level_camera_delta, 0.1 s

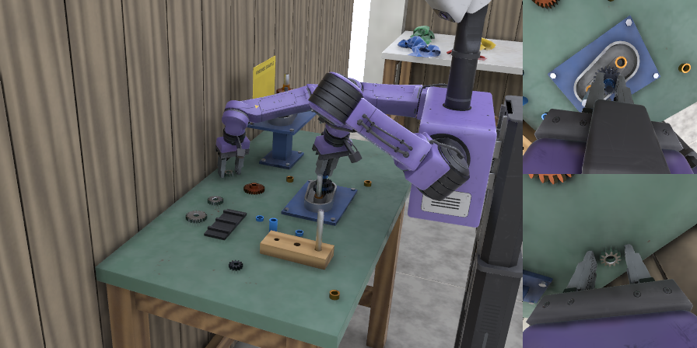R -84 790 1738, -11 97 21, -90 -1 -44, 47. L 195 705 1561, -14 93 33, 92 0 40, 21. Base. Camera 807, 1 42 91, 100 -2 0

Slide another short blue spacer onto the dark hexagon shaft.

R500500500500500500500 L500512500500500500497
